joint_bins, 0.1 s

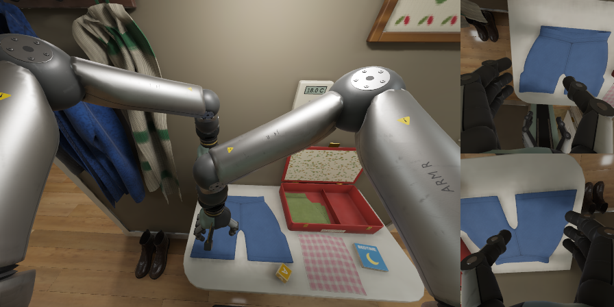R joints 114 -2 -112 114 -60 12 114, 369 60 179, 0 0 -100, 0 100 0, 77, tips 0 -48 145, 23 47 147, 0 47 147, -23 47 147. L joints 122 15 -127 91 -61 30 -106, 571 100 251, 0 0 -100, 0 -100 0, 74, tips 0 48 145, 23 -44 147, 0 -44 147, -23 -44 147. Torso joints 776. Base. Camera 141 5 712, 77 4 -64, 5 -100 0

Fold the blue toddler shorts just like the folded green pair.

126 123 126 123 130 127 128 132 128 129 128 128 128 128 128 128 128 128 128 128 123 126 127 125 131 125 129 125 128 127 128 128 130 128 128 130 128 128 130 128 128 128 128 128
